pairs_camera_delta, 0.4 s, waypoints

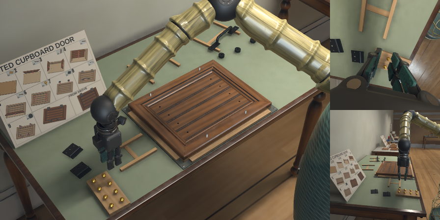R -180 162 1614, 0 71 70, 62 55 -56, 28. Base. Camera 1361, 1 -71 -70

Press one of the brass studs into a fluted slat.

position x=-66 y=+35 z=-7 rotation rx=-0.2 ry=+1.9 rz=+2.4 | base forward=+0 left=+0 turn_left=+0.0
